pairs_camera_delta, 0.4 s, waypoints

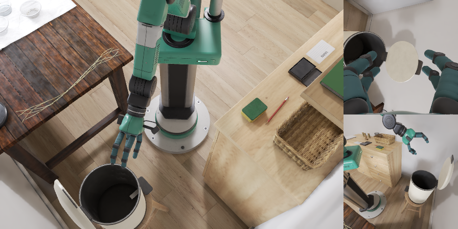R -155 142 1046, -26 95 19, -21 14 -97, 91, tips 18 -54 147, 18 54 147, -18 53 147, -18 -53 147. Camera 2080, 0 -44 -90

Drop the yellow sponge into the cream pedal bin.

position x=+134 y=-57 z=+46 rotation rx=+14.1 ry=-1.3 rz=-12.1 grip=+1 thumb thumb_x=+0 thumb_y=+0 thumb_z=+0 index index_x=+0 index_y=+0 index_z=+0 middle middle_x=+0 middle_y=+1 middle_z=+0 ring ring_x=+0 ring_y=-1 ring_z=+0
